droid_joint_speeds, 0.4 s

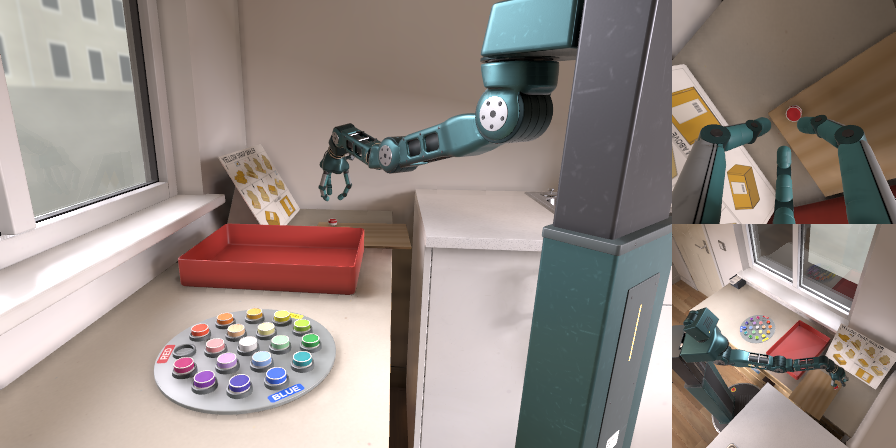R joints 4 66 39 -11 -52 -166, 785 -78 935, 23 -6 -97, -94 26 -23, 37, tips 0 -26 152, 23 13 152, -23 13 152. Torso joints 584. Base. Camera -394 735 1239, 79 -55 -27, -58 -82 -1

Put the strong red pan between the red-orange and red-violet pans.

[0.00, -0.01, 0.00, 0.00, 0.02, 0.00, 0.75, 0.000, 0.000, 0.000, 0.000, 0.000, 0.000, 0.000, 0.000, 0.000, -0.088, 0.000, 0.000, 0.000]
